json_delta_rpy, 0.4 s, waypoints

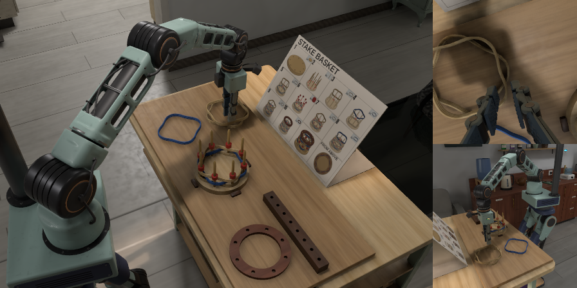R 529 407 913, -1 0 -100, 15 -99 -1, 21. Base. Camera 164 -657 1874, 21 68 -70, 96 -29 0

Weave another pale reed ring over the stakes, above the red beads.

{"arm": {"position": {"x": -0.9, "y": -1.1, "z": -28.6}, "rotation": {"roll": 0.3, "pitch": -0.3, "yaw": -0.5}}}
